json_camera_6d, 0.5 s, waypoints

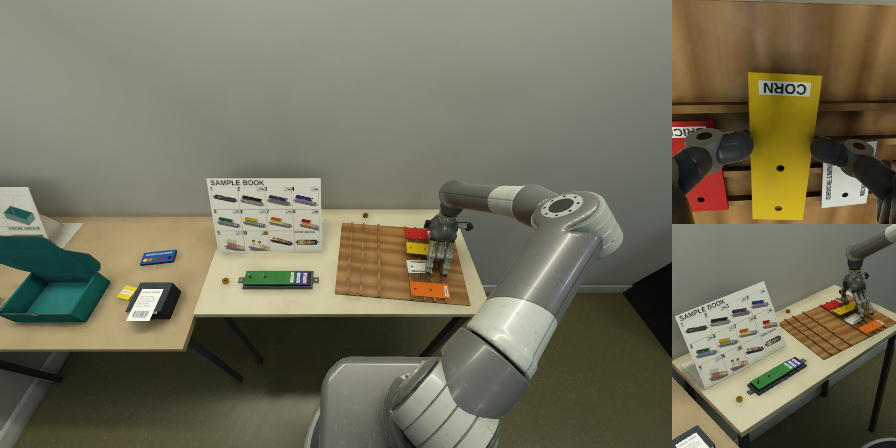R 384 102 1049, -1 70 71, -13 70 -70, 46, tips 0 -37 160, 30 105 172, 0 32 160, -30 102 173. Base. Camera 900, 0 -65 -76
{"arm": {"position": [0.384, 0.102, 1.049], "rotation": [0.991, 0.098, -0.087, -0.130, 0.705, -0.697], "gripper": 0.046, "thumb": [0.000, -0.037, 0.160], "index": [0.030, 0.105, 0.172], "middle": [0.000, 0.032, 0.160], "ring": [-0.030, 0.102, 0.173]}, "base": [0.000, 0.000, 0.000]}

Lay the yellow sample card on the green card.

{"arm": {"position": [0.384, 0.094, 1.040], "rotation": [0.991, 0.098, -0.087, -0.131, 0.705, -0.697], "gripper": 0.031, "thumb": [0.000, -0.031, 0.157], "index": [0.030, 0.100, 0.175], "middle": [0.000, 0.024, 0.157], "ring": [-0.030, 0.094, 0.176]}, "base": [0.000, 0.000, 0.000]}
